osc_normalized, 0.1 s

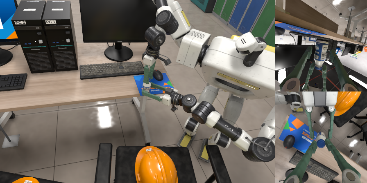R 416 -417 142, 0 0 -100, 100 4 0, 31. L 418 -403 73, -10 -97 -21, 99 -11 0, 68. Camera 1158 -101 803, -65 -32 -69, -52 85 9

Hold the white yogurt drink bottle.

[0.000, 0.000, 0.000, 0.000, 0.000, 0.000, 1.00, -0.004, -0.029, -0.009, 0.000, 0.000, 0.000, -0.10]
